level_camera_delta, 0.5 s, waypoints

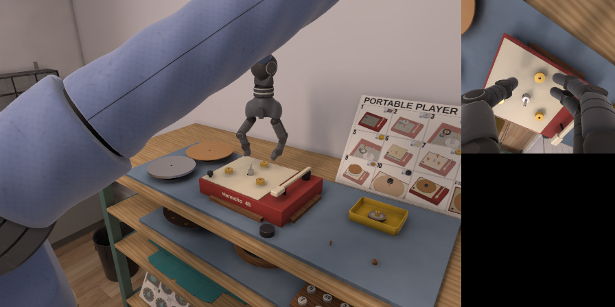R 91 387 935, 0 100 0, 97 0 -24, 64, tips 0 -50 177, 15 37 178, -15 35 178. Base. Camera 506, -1 39 92, 100 3 0

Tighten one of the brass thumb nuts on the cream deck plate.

R500514500500496500466t500524500i500487500m500488500 B500500500
